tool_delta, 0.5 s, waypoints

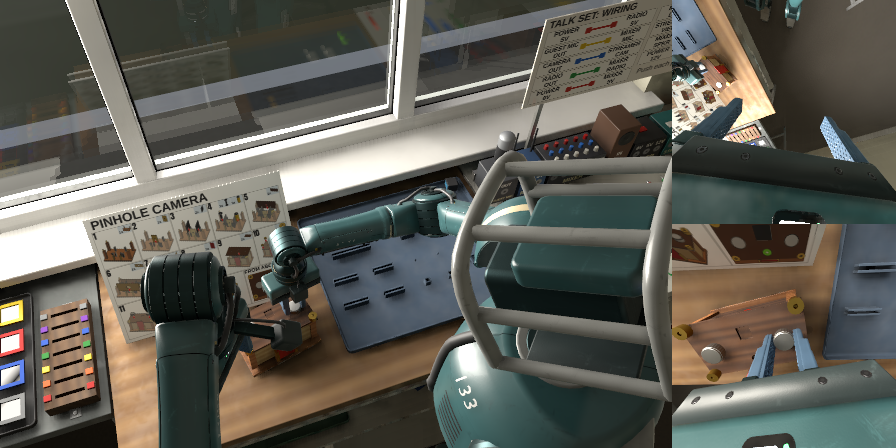R -110 1124 700, -1 100 0, 86 1 51, 26. L -140 659 299, 0 100 0, -28 0 -96, 110. Base. Camera 1226, -1 77 63, 100 2 0

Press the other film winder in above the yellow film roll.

R500500498500501500515 L501500500 B500500500
